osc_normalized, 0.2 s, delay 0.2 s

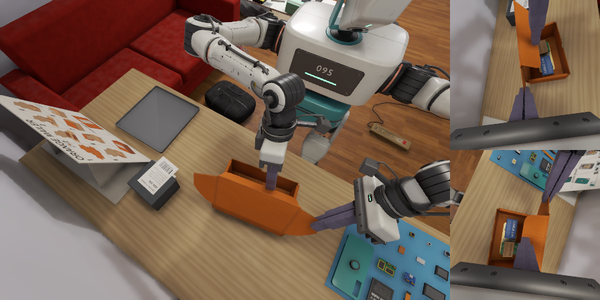R 517 22 195, 27 23 -94, 93 17 31, 0. L 544 164 184, 33 -36 -87, -94 -18 -29, 2. Base. Camera 741 20 735, -40 -25 -88, -53 85 0

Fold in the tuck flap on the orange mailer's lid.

[-0.145, -0.256, 0.088, 0.025, 0.017, -0.008, 0.77, 0.000, 0.000, 0.000, 0.000, 0.000, 0.000, 1.00, 0.000, 0.000, 0.000]
